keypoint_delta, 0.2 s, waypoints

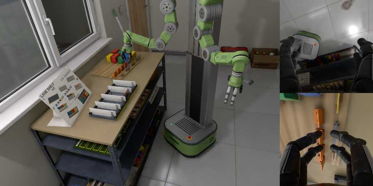R -223 846 1847, -21 97 10, 89 24 -40, 16, tips 19 -16 147, 18 16 147, -18 16 147, -18 -15 147. L 498 789 1042, 0 100 0, -64 0 -77, 126, tips 18 74 147, 18 -74 147, -18 -74 147, -18 74 147. Base. Camera 957, -6 56 83, 99 10 0

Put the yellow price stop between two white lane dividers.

R537506551492497505499501501t500500500i500500500m500500500r500500500 L500500500 B500500500
